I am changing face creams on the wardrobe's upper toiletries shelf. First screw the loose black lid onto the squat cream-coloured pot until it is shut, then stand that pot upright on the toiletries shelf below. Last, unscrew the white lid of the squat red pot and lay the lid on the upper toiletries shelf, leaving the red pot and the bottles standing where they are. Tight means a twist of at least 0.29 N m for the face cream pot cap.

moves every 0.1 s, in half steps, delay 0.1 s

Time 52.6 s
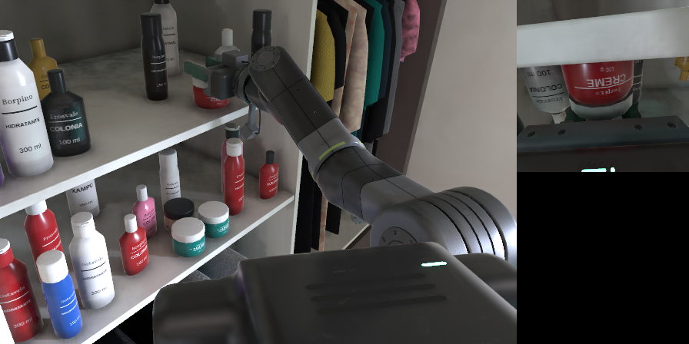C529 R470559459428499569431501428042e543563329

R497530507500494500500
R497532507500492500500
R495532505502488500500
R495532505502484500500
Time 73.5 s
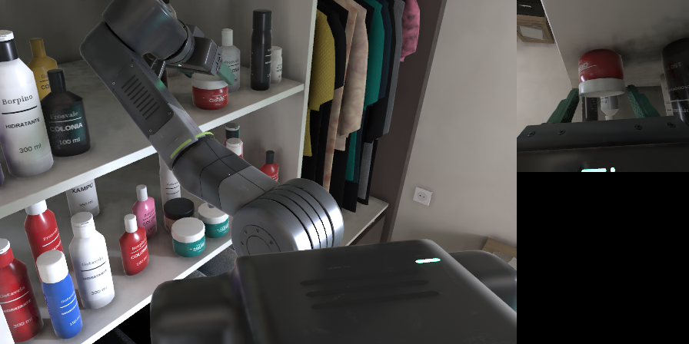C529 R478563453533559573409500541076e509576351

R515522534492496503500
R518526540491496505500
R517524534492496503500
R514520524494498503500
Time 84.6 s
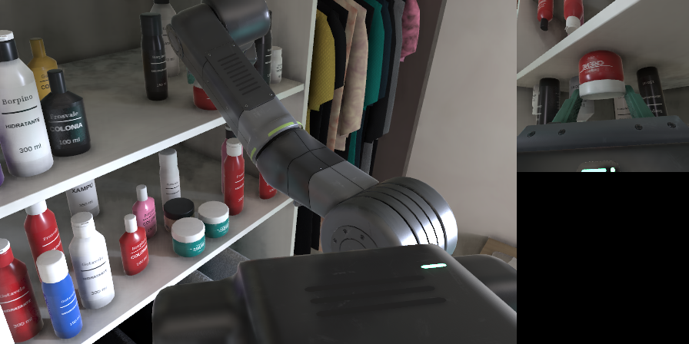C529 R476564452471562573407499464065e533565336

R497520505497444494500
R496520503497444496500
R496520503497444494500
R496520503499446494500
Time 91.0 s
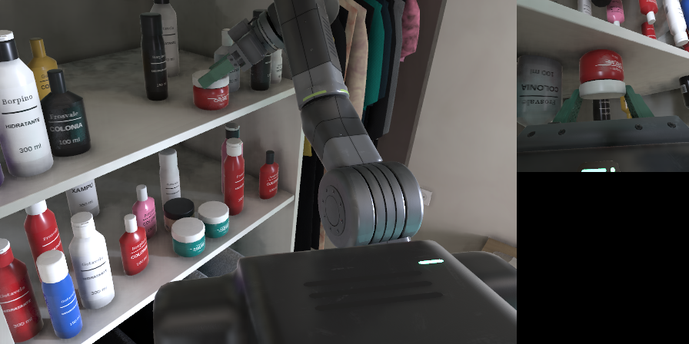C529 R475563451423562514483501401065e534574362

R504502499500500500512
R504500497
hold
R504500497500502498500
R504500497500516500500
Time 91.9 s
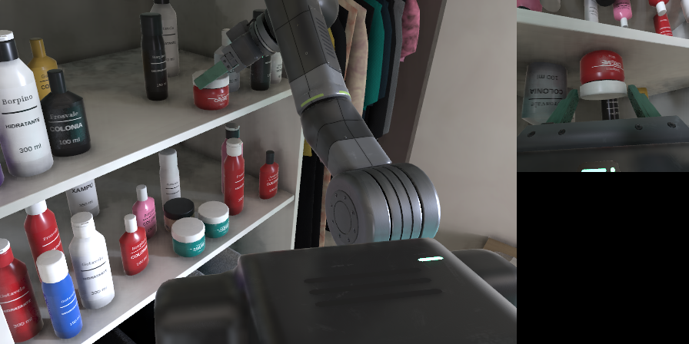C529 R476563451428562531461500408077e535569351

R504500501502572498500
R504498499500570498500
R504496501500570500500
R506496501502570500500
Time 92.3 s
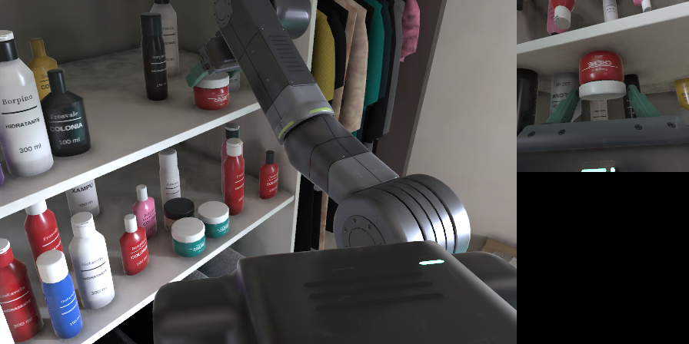C529 R476564452453563562420500440077e535565337

R506496499502570500500
R504498499502570500500
R504498499502570500500
R506498501502570500500
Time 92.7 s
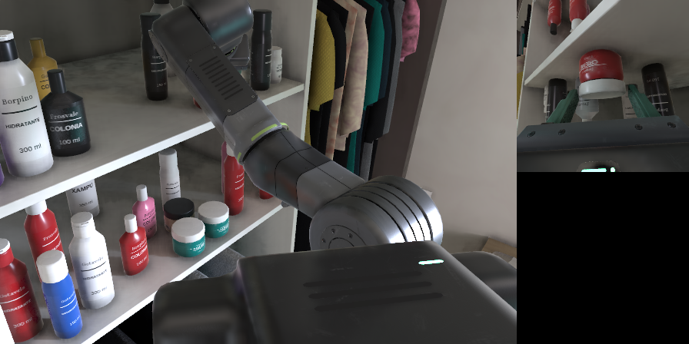C529 R477563452491562578401500488077e528566338

R508498501502568500500
R506500499500560500500
R506500497500546500500
R506502497500526500500
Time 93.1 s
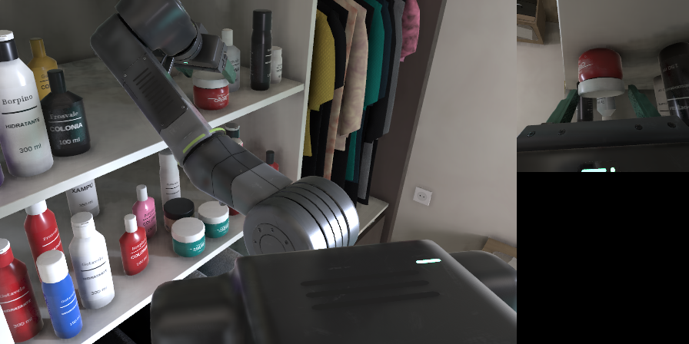C529 R477563452531562572408500540077e506578353

hold
hold
hold
R502500500500500500460
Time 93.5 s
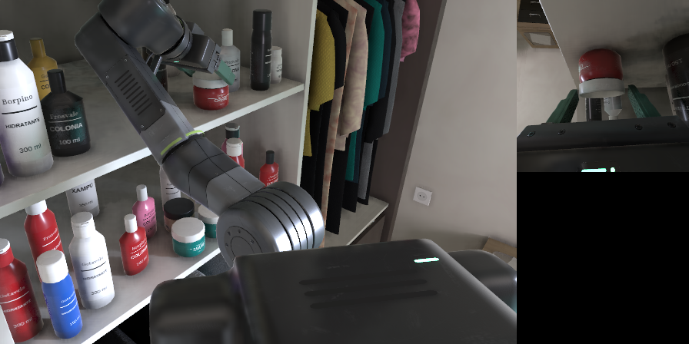C529 R478563452537562570411500546077e504580355

R502500500500500500460
R504500499500500500460
hold
hold
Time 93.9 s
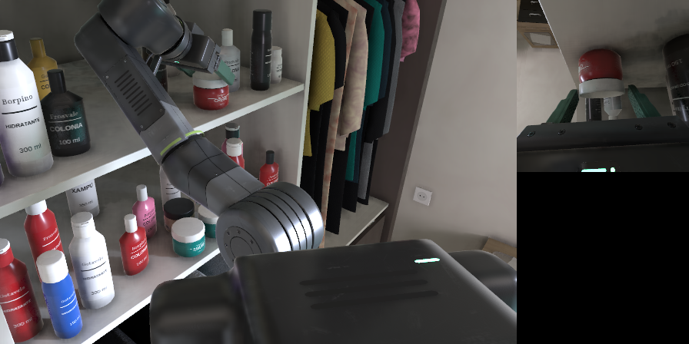C529 R478563452537561570411500546077e504580355

R502500500500500500490
R504500499500500500490
R504504501498500500490
R504510501496500501500
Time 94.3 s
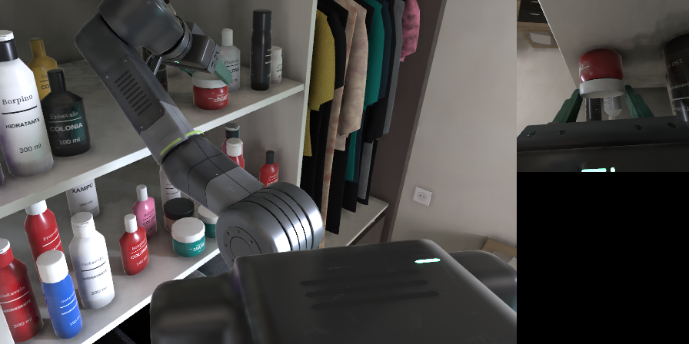C529 R478563452537561570411500546065e504580355

R503514504
R503516506496498501500
R503518508494486501500
R501518508494472501500
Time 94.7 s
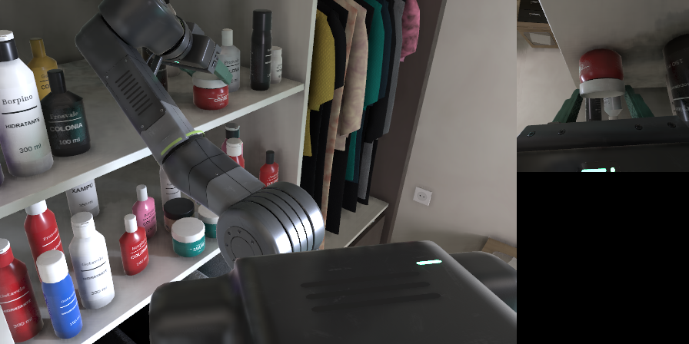C529 R478563452536562570411500546065e505580355

R501518508494458501500
R499518508494450501500
R499518506494446501500
R497518507494444499500
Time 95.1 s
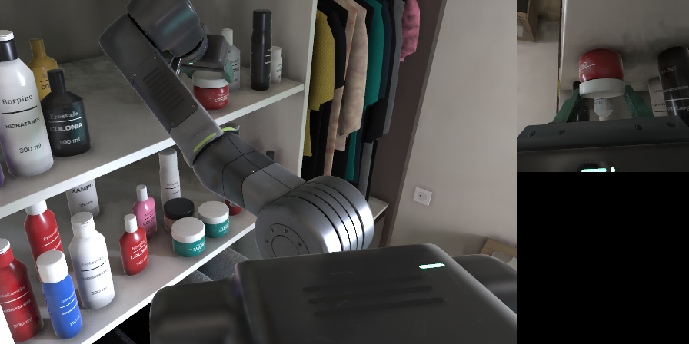C529 R477563452515562577402500519065e518571345

R497518505494444499500
R497520505496446499500
R497520505493446497500
R497520505493446497500
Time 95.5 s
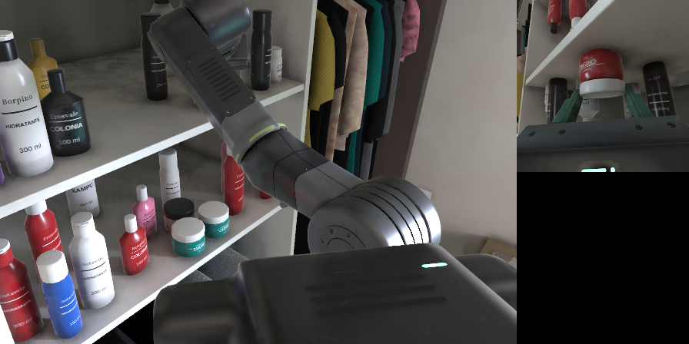C529 R477563452483561577402500478065e530566337

R494520503495444497500
R494520503495444497500
R494520503495446497500
R494520501495446497500
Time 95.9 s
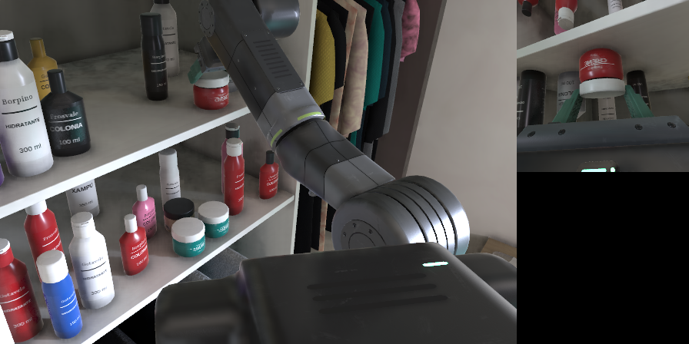C529 R476563452453562563419500441065e535565337

R496516501497444496500
R498512498497446496500
R500510498498452498500
R500508498500462498500
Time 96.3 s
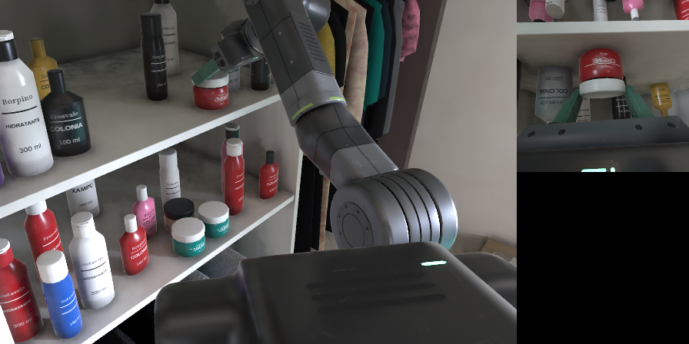C529 R476563452433562541449500414065e535567346

R500506498500478498500
R502504498
R501498496
R503492495500500500500
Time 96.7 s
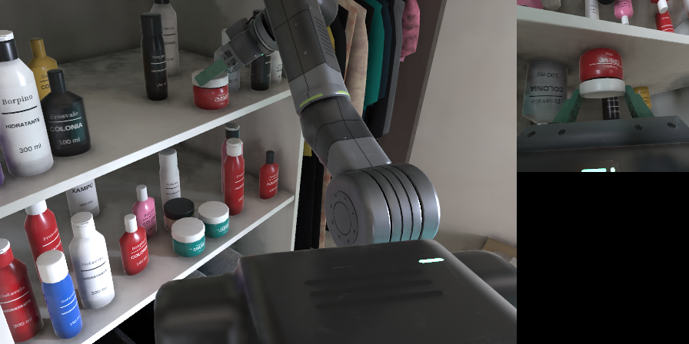C529 R475563451426562528465500406065e535570353

R503484495
R503478495
R502486498
hold
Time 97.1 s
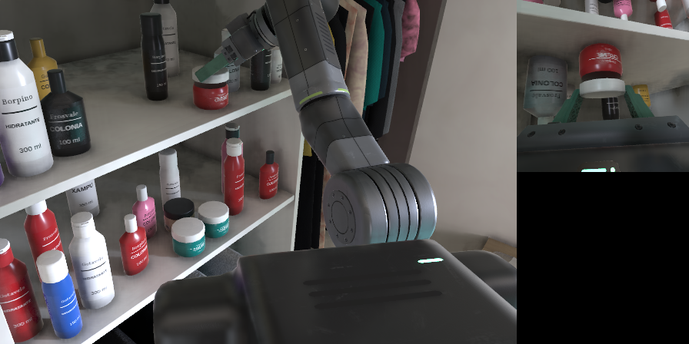C529 R476560451427562528465500406065e535570355

hold
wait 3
R501498496
R501496496
hold
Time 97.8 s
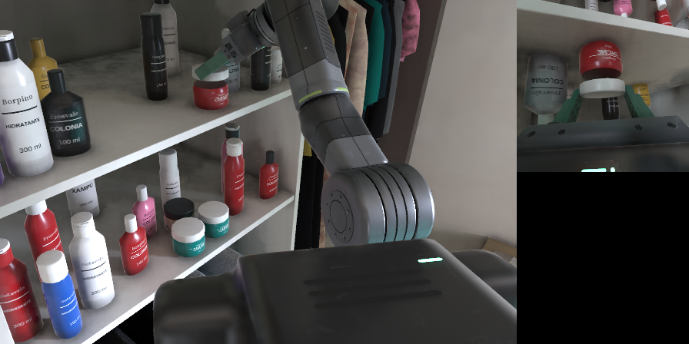C529 R476559451427562528465500406065e534571355

hold
hold
R487494480500504500500
R472490462500508500500
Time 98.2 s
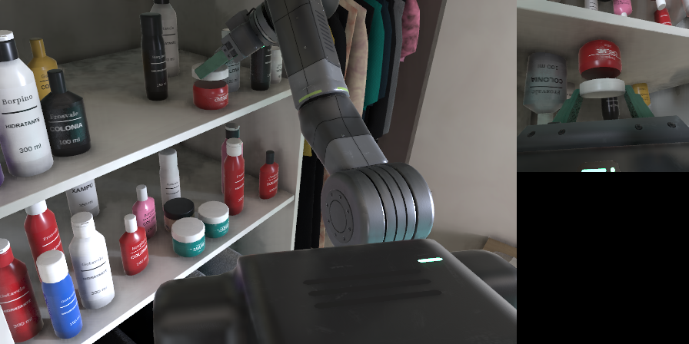C529 R475559451427562528464500407065e534571355

R455490440502512500500
R443498430500514500500
R441518430500516500500
R448538439500516500500
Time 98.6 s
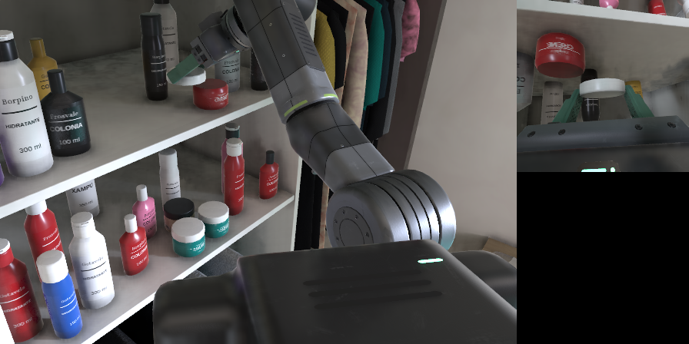C529 R464558438430562535456500410065e534566342

R463546457500514500500
R478546473500510500500
R490542487500506500500
R497534492
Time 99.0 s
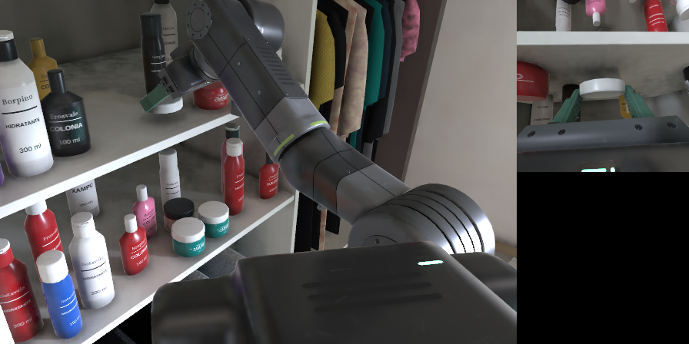C529 R456569430433562542447500415065e538564330

R501524496
R504518497
R504510499
hold
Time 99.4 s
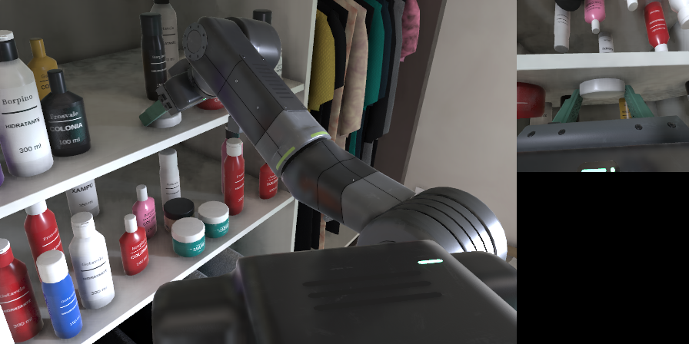C529 R456574430433562542447500415065e539563327

hold
R502500500500500500517
hold
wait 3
R504498497
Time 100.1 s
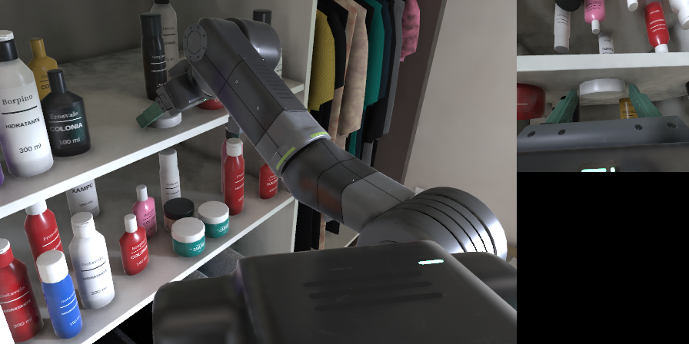C529 R456574430433562542447500415082e539563327

hold
hold
R506488497
R509470495
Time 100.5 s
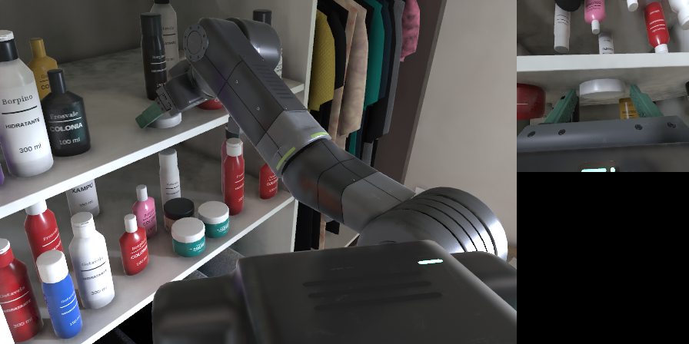C529 R456574430433562542447500415082e539563327

R522452485
R538438470
R553432460500502500500
R562434456
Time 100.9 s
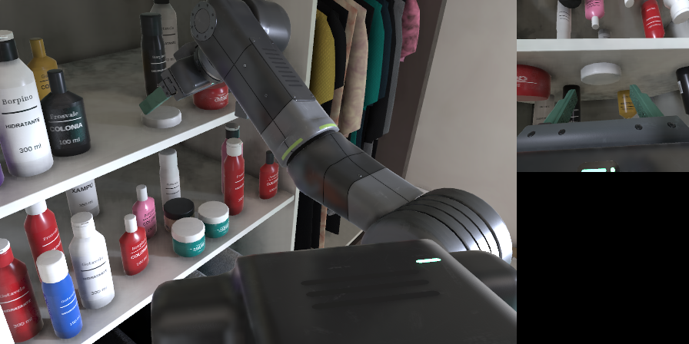C529 R461563425433562542447500415082e542563324

R564442456
R564448458
R557456463
R544468471
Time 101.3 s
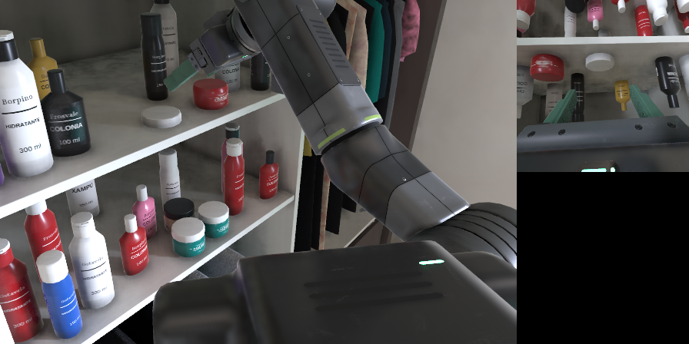C529 R473552417434562543446500416082e546562319

R526480484
R511492494
R502500500500498500500
R502500500
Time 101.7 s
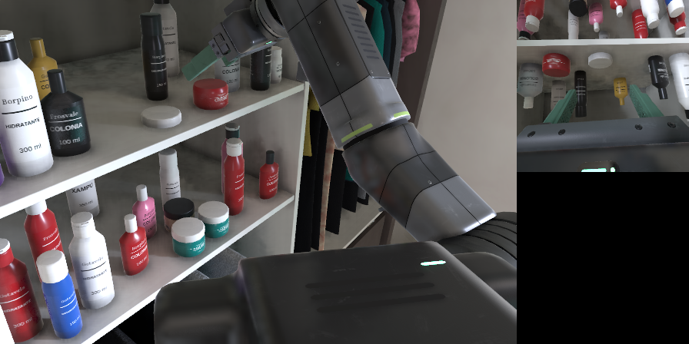C529 R479547413434562542446500416082e548562317

hold
hold
hold
hold
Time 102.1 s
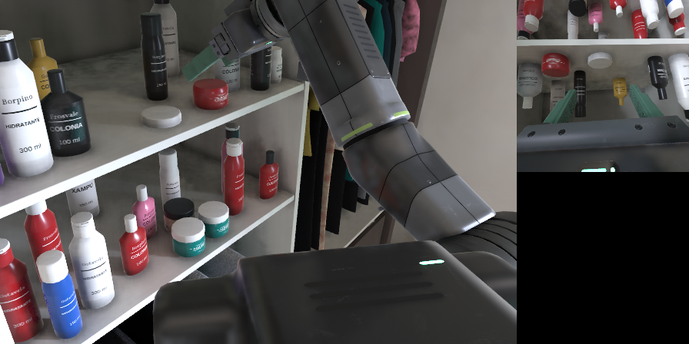C529 R479547413433562542447500415082e548562317

hold
hold
hold
hold
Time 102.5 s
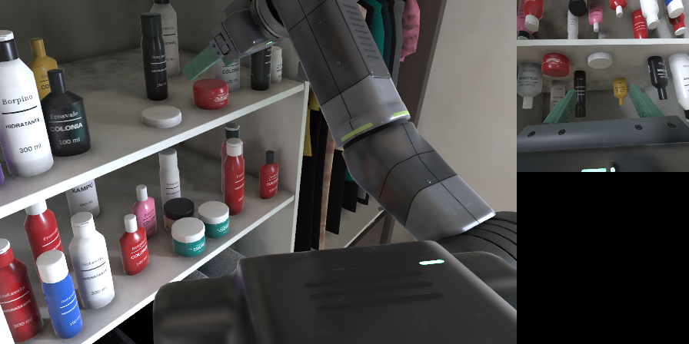C529 R479547413433562542447500415082e548562317

hold
hold
hold
hold
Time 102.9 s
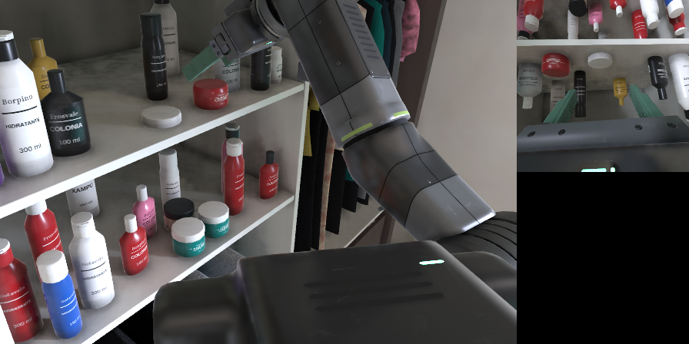C529 R479547413433562542447500415082e548562317

done
